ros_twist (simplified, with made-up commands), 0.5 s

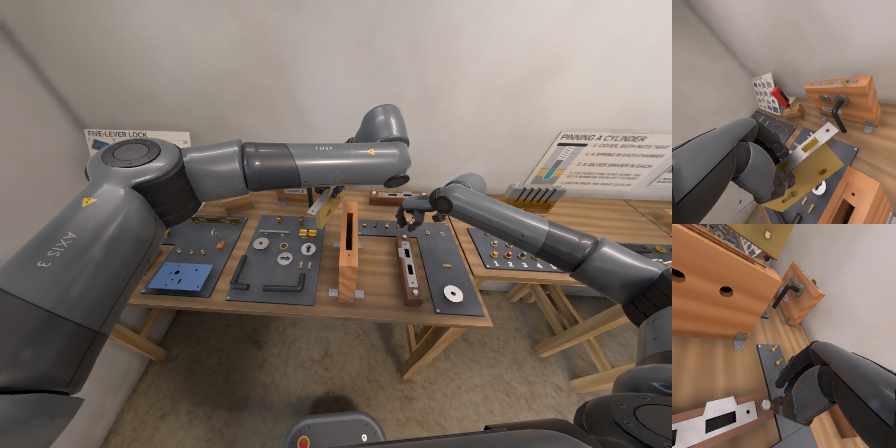R 620 -274 94, 0 0 -100, 80 60 0, 11, tips 17 33 124, 25 61 124, 6 61 125, -13 40 67. L 595 -26 264, 5 8 -100, -52 -85 -9, 8, tips 16 -35 122, 25 -60 124, 6 -60 124, -13 -42 57. Base. Camera 132 -6 614, 70 -5 -71, -7 -100 0

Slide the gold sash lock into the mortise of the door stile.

right_twist: {linear: {x: 0.000, y: 0.000, z: 0.000}, angular: {x: 0.00, y: 0.00, z: 0.00}}
right_gripper: {position: 0.012}
right_thumb: {thumb_x: 0.000, thumb_y: 0.000, thumb_z: 0.000}
right_index: {index_x: 0.000, index_y: 0.000, index_z: 0.000}
right_middle: {middle_x: 0.000, middle_y: 0.000, middle_z: 0.000}
right_ring: {ring_x: 0.000, ring_y: 0.000, ring_z: 0.000}
left_twist: {linear: {x: -0.089, y: -0.081, z: 0.029}, angular: {x: 0.01, y: 0.00, z: 0.66}}
left_gripper: {position: 0.000}
left_thumb: {thumb_x: 0.000, thumb_y: 0.000, thumb_z: 0.000}
left_index: {index_x: 0.000, index_y: 0.000, index_z: 0.000}
left_middle: {middle_x: 0.000, middle_y: 0.000, middle_z: 0.000}
left_ring: {ring_x: 0.000, ring_y: 0.000, ring_z: 0.000}
cmd_vel: {linear: {x: 0.000, y: 0.000}, angular: {z: 0.000}}
